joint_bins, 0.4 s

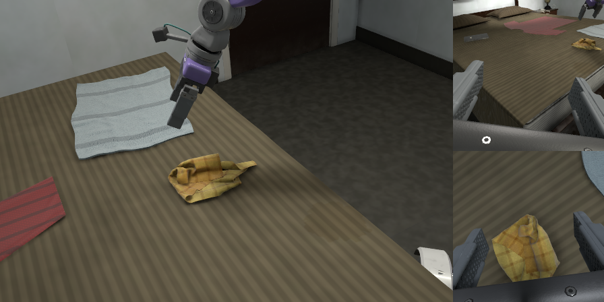R joints 81 33 -7 76 23 24 147, 110 -811 178, 16 -48 -86, -94 -34 1, 94. L joints 20 37 1 115 66 75 11, 417 67 289, 7 -99 -7, -97 -5 -25, 94. Torso joints 141. Camera 870 -423 637, -77 -29 -56, -29 95 -9

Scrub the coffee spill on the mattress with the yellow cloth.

done
